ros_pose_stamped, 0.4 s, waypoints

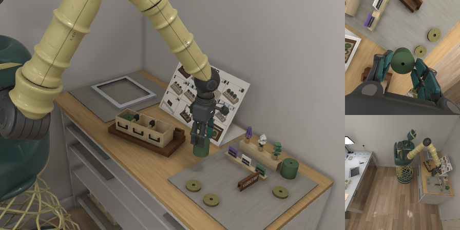R 604 -457 175, 1 -1 -100, -93 -36 0, 57. Base. Camera -157 -1192 915, 55 65 -53, 78 -62 4
pose: {position: {x: 0.6043, y: -0.4572, z: 0.1747}, orientation: {x: 0.825, y: -0.565, z: 0.006, w: 0.003}}
gripper: {position: 0.0574}
base: {forward: 0.0000, left: 0.0000, turn_left: 0.000}

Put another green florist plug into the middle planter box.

pose: {position: {x: 0.5852, y: -0.3141, z: 0.1937}, orientation: {x: 0.822, y: -0.569, z: 0.001, w: 0.001}}
gripper: {position: 0.0475}
